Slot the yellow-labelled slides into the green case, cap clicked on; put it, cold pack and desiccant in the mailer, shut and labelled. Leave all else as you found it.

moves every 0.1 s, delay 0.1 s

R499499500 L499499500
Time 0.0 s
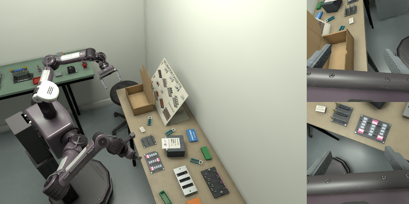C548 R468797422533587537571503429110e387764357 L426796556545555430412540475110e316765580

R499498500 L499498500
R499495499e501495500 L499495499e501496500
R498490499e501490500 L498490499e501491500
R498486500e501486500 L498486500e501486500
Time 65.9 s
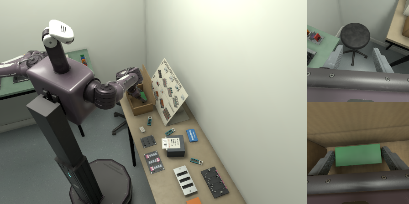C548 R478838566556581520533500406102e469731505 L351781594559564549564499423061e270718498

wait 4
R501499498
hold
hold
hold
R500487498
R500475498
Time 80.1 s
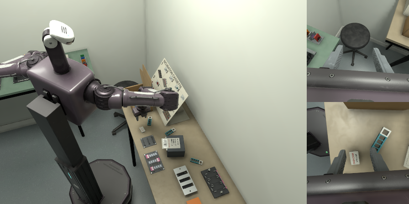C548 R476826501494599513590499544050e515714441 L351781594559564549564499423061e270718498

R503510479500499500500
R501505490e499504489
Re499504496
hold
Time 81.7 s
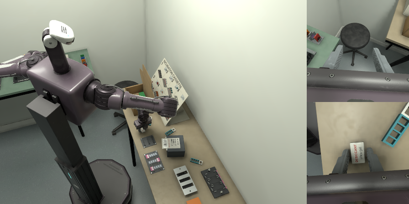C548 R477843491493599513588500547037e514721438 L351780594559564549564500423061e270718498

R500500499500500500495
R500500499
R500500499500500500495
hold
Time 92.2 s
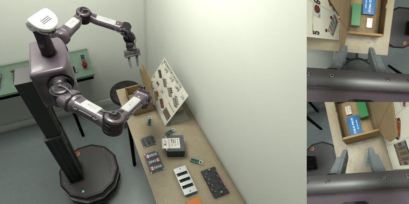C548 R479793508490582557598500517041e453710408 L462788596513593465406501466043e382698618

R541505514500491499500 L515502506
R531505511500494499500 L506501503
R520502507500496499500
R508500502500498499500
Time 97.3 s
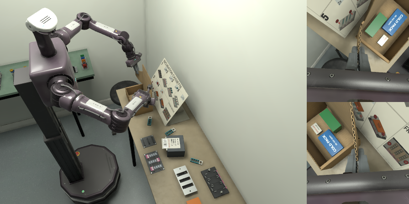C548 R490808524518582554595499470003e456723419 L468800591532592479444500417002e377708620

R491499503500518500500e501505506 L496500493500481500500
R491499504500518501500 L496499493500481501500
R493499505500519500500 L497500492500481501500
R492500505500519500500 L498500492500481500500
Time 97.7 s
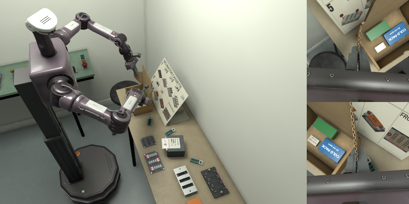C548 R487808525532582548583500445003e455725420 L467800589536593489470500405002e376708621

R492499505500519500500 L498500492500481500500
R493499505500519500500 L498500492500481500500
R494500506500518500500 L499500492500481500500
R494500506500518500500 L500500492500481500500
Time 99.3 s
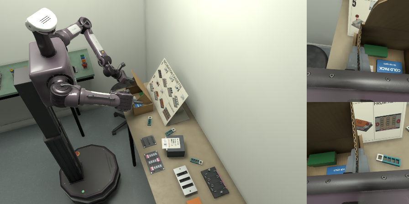C548 R476816531583550526529503404002e457729457 L459807578569567526538497408002e376716620

R500502496500498495500 L497503499e504503498
R500500498500500498500 L498501499501501500500
hold
hold
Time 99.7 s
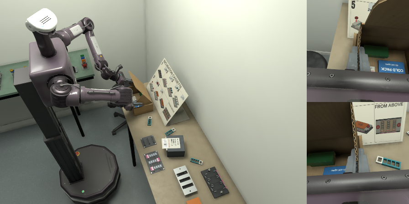C548 R476818531586541530532500405002e457727462 L457809578575560527535499406002e380716618

hold
hold
L498500499500500500516
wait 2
L499500499
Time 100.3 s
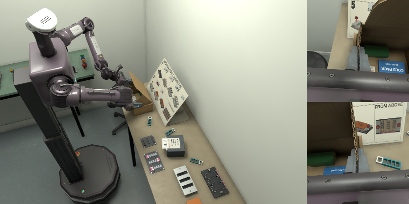C548 R476818531586541530532500405002e457727463 L457809578576560527535499406002e380716618

hold
hold
L497497498
L488491494e488503504
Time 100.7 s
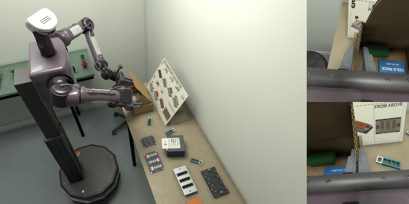C548 R476818531586541529532501405002e457727462 L457809578575560527535499406018e380716618

L481482490500502500496e478505508
L479473485500507501500e467502511
L482467481500512501491e458499512
L488466480501516501500e455497510
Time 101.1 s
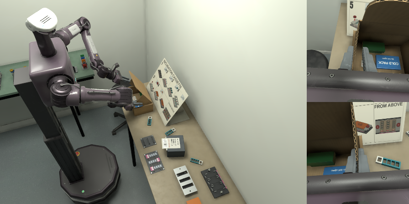C548 R476818530586541529532501405002e457727462 L451802574576561523530499405018e371716622

R499499499 L494466479501518501490e458493507
L496466479500519501500
L499466478500519501495
L508464476500519502500
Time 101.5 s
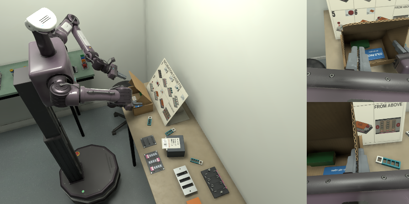C548 R476818531586541529532500405002e457727462 L447787566578562504505500400003e352713625

L518465476500518502500
L530473478501515502500
L536488481501511502500
L533509486500506501500e541498495
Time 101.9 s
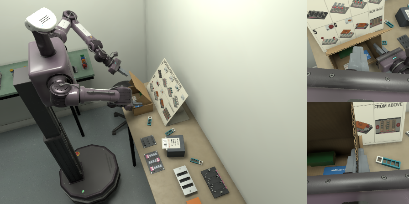C548 R476818531586541529532500405002e457727462 L455773556575564484479500402000e356707625

L520524490
L497525491
L479523490500500500500
L475526491
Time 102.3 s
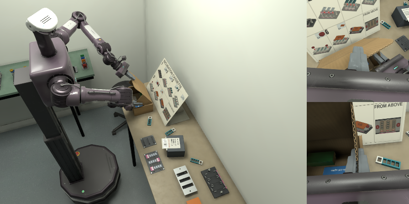C548 R476818530586541529532500405002e457727463 L464780551574564480473500404000e368708623

L480532493
L489535496
L497536499
L506534502e518512493
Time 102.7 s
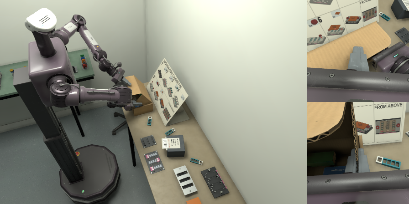C548 R476818531587540529532500405002e456727463 L457792549574564479473500404000e367714623

L510531504
L511524504
L507515503
L496500500
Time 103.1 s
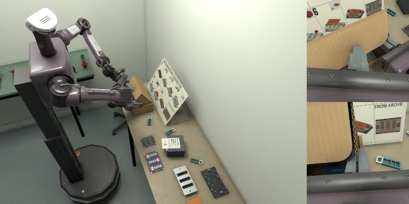C548 R476818531587541529532500405002e457727463 L462804550574564479473500404000e373719620

L486486497
L483471495
L487463495501502501500
L497468499503507504500
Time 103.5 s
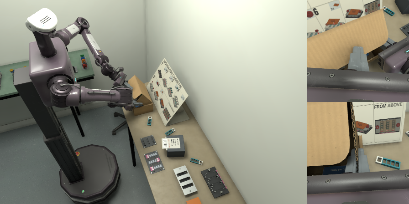C548 R476818531587541529531500405002e457727462 L458798549574565479473500404000e370717622

L506479503505511506500
L511489506506513508500
L513495507506514509500
L513496507506514508500
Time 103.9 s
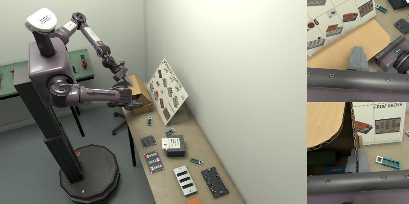C548 R476818531587541529532500405002e457727462 L459789550565571473459503409000e369709623

L512496507506514508500
L511496507506514508500e522486492
L511496506506514508500e526484489
L512496507506513508500
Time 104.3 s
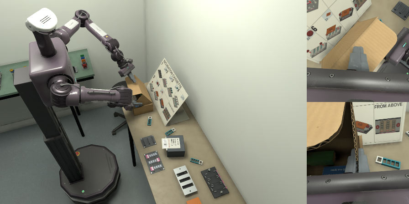C548 R476818531587541529532500405002e457727462 L465787554549581468440504420000e377703621

L513496508506513508500
L513497508506514508500
L514502508505513508500
L517517508504510506500
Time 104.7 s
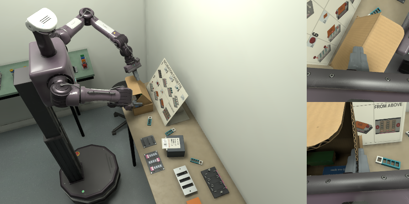C548 R476818531586541529532500405002e457727462 L471786558531589467424502435000e387697615

L518530508503507504500
L513535506
L506530503
L496519499
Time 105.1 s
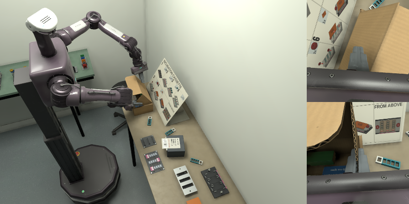C548 R476818530586541529532500405002e457727462 L479797562521592468417499444000e399700607

L491509496
hold
L496501497
L498501498
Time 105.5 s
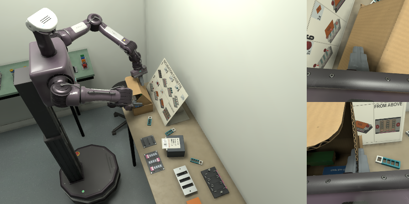C548 R476818530586541529532500405002e457727462 L477803561522592468418500443000e399703607

hold
R500499499501500499514
hold
hold
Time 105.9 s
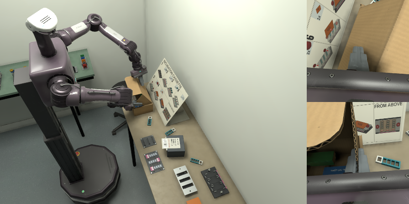C548 R476818530586541529532501405002e457727462 L477803561522592468418500443000e399703607

R500498499
hold
hold
hold
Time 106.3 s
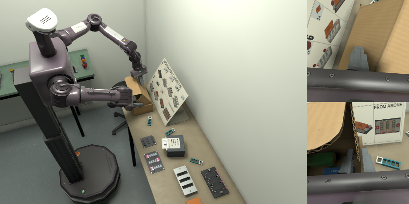C548 R476817530587541529532501405016e457727462 L477803561522592468418500443000e399703607

R499500499
Re501502495
Re500506492
hold
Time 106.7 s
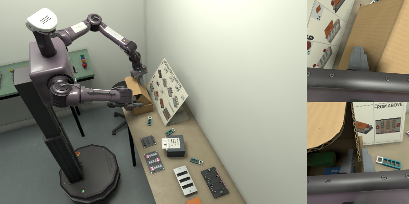C548 R476818531587541529532501405016e457727462 L477803561522592468418500443000e399704607

Re499506494
Re499508494
Re498510493
Re497511494
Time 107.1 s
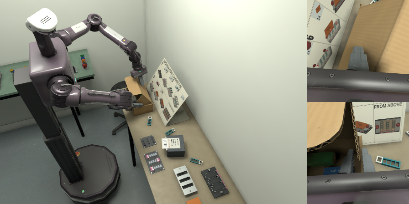C548 R476818530587541529532501405016e456730459 L477803561522592468418500443000e399704607

Re496512494
Re495513494
Re494515493
Re493517492
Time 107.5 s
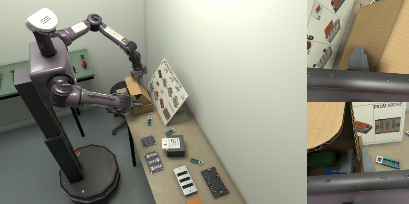C548 R476818530587541529532501405016e455735457 L477803561522592468418500443000e399704607

Re492519491
Re491520490
R499499499e490521489
Re488522487
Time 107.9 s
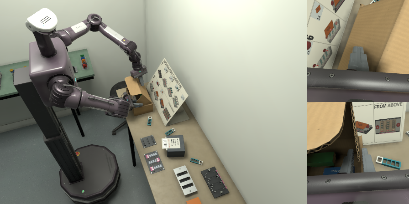C548 R476818530587541529532501405016e452742454 L477803561522592468418500443000e399704607

Re485523485
Re483524484
Re481525483
Re480524483
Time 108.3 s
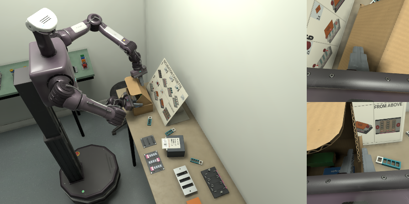C548 R476818531587541529532501405016e446752449 L477803561522592468418500443000e399704607

Re478523484
Re476522485
Re474521486
Re472520488
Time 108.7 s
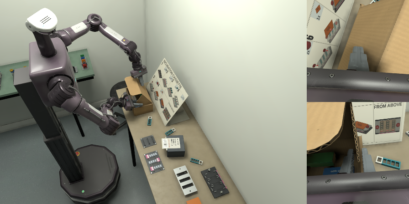C548 R476818530587541529531501405016e436762442 L477803561522592468418500443000e399704607

R493496497e477515490
R484492492e488507492
R476486488500499500500
R471481484499496501500
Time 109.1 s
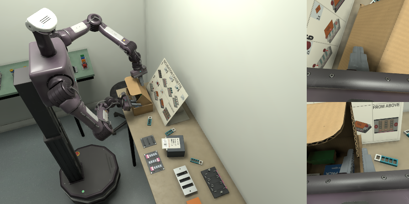C548 R472815528587541529532501405016e427768437 L477803561522592468418500443000e399704607

R476480483498492503500e503493471
R489480485497488505500
R499479487497485507500
R502479488496484507500
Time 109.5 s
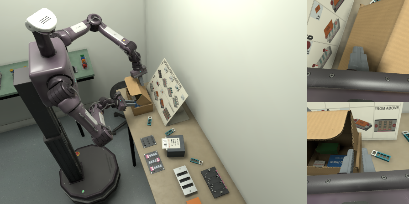C548 R464807522579547540545500411016e428765425 L477803561522592468418500443000e399704607

R501477491496484507493
R499472498496485506500
R497468503496486505484
R494467513497487504500
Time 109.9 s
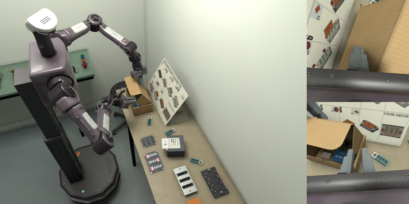C548 R465796520563556553564500423016e434749405 L477803561522592468418500443000e399704607

R492467522497488503500
R489477532498492501500
R486491542500496500500
R484501548502499499500
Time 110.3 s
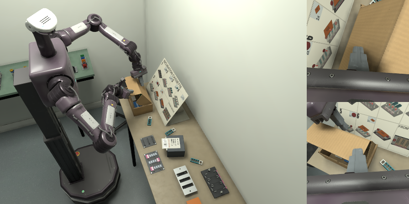C548 R461784531553560560575500433000e437746406 L477803561522592468418500443000e399704607

R483505546503500498500
R487510532502500498500
R493515515
R496518503501500499500 L499499499500501500500
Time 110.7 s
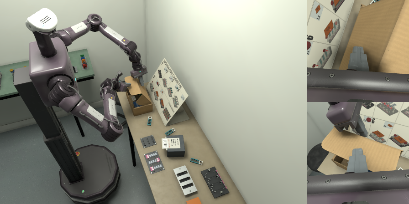C548 R456788548554557561575500434000e443751425 L477803561522592468418500443000e399704607

R498519499 L500499498500502500500
R499519499 L500499497500502500500
R500520499 L499500498
R500520499 L497501499
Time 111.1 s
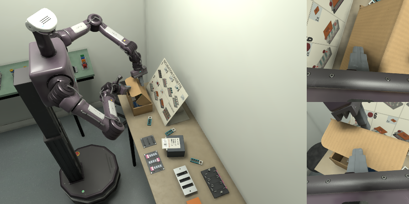C548 R456795548555556562575500434000e444751428 L477803561521592467416499445000e399704607

R500520499 L494502498
R501520500 L492503497
R503520500 L492503497
R502518500 L492504497
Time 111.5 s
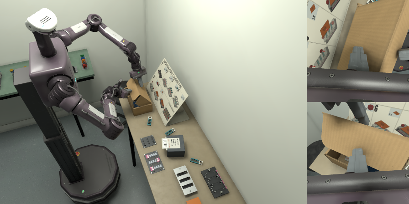C548 R457805549555556562575500434000e443752429 L475805560521592467416500445000e398704608

R501517499 L491506497
R499516499 L490507496
R499514499 L490507496
R499512499 L491508496
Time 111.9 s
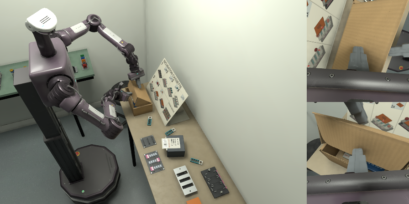C548 R457811549555556562575500434000e442754431 L472807559521592467416500445000e397705609

R499511499 L491508496
R497510498500501500500 L490510496
R495510497 L490511496
R497506498 L491509497
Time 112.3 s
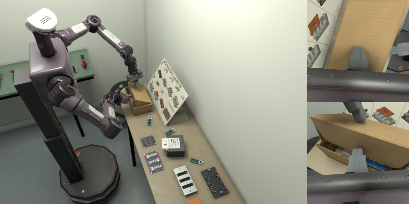C548 R455818548555557562575500433000e441756432 L469811558522592467417500445000e396707610

hold
R501497500
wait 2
R499496499500499499500 L496505498501499501500
R497496497500497500500 L495508498501497501500
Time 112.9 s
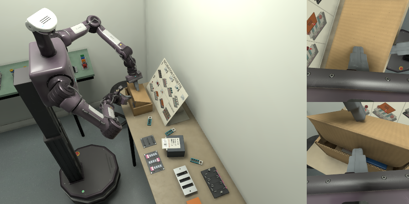C548 R455819548555557561575500433000e440757433 L468812558522592467416500445000e395708610

R495497497501497500500 L493512497
R494500497 L492515497500499501500
R490497496 L493516497
R485489494501501499510 L494516498
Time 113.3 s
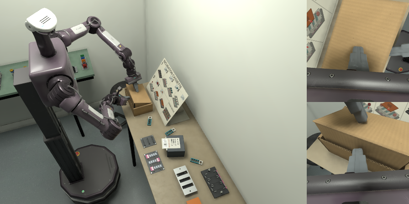C548 R452820546552557563577500436000e440756431 L467815557523592468418500442000e395710610

R486486487503503500507 L496514498
R494487478507507502509 L497511499
R504489474511510503500 L497509499
R512492473513512503509 L497508499
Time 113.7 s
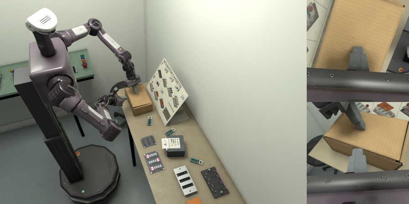C548 R448816542554555563575503433000e440756427 L466821557522592468418500442000e396713609

R515494473513512504500 L498505499
R515494473513512504511
R516494473513512503500
R516495474513512503504
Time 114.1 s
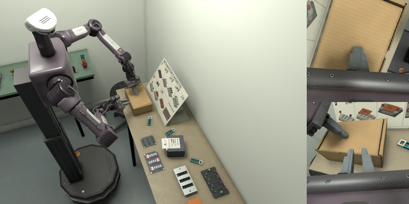C548 R453812529563546562559523423015e436755419 L465823557522592468418500442000e396714609

R516495473512513504500
R516494473512513504503
R516494473513512504500
R516496473513512504503e496496489
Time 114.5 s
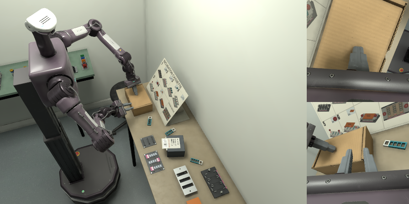C548 R461810517572538558543541419022e433755412 L465823557522592468418500442000e396714609

R516497473513512503500e497496491
R516498473513512503503
R516499472512512504500
R516499472512512504500
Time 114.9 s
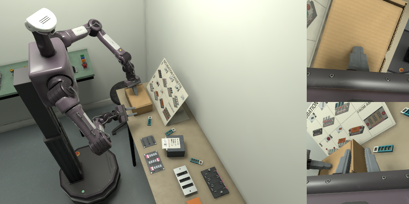C548 R468809505580532551525559423028e430753407 L465823557522592468418500442000e396714609

R516501472513512504500
R516502473513512503504
R517502472512512503500
R517503473512512504500e499497495
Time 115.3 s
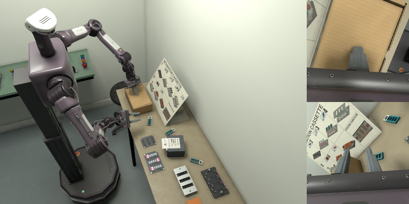C548 R474809494586528543510572432032e427752402 L465823557522592468418500442000e396714609

R517505472513512504500e500497496
R517505472513512504500
R517506472513512504500
R517507472513512503503
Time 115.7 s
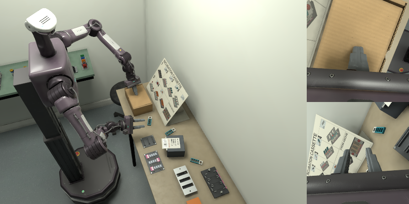C548 R483811481592526530493586449032e426751400 L465823557522592468418500442000e396714609

R517507472512512503500
R517507472512512504500
R517507472513512504500
R516507472513512504504
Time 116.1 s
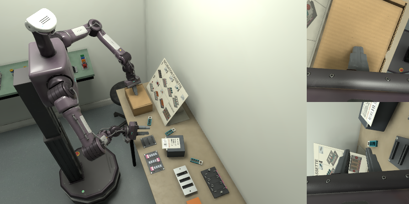C548 R491814468595526518480593469032e425750398 L465823557522592468418500442000e396714609

R515507473512511504500e502495497
R515507475511510503500
R512505481510509503500
R507503486507506502500
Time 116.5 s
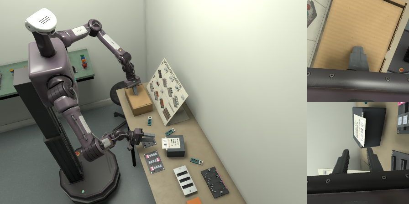C548 R498818456596528507472596491036e424748396 L465823557522592468418500442000e396714609

R504501492503503501500
hold
hold
hold
